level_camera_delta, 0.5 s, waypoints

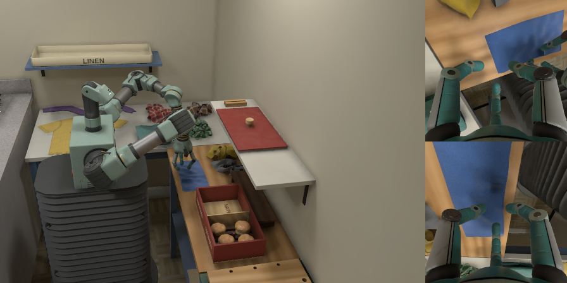R -98 1097 1724, 2 100 -1, -96 2 27, 41, tips 0 -29 147, 24 14 147, -25 14 147. L -105 1037 1869, 22 95 -20, 43 -28 -86, 50, tips 0 33 147, 28 -17 146, -28 -17 146. Base. Camera 1156, 2 49 87, 100 -4 0

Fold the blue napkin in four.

R507516501500458496501t500500500i500500500m500500500 L500500500500500500501t500500500i501500500m500500500 B500500500
